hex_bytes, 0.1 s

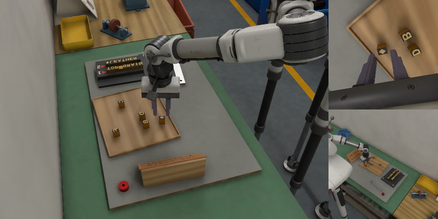R -29 706 744, -1 100 0, -100 -1 4, 28. Base. Camera 772, -2 68 73, 100 3 0

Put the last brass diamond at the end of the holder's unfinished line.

8008008007FC7F97F5BE6800800800
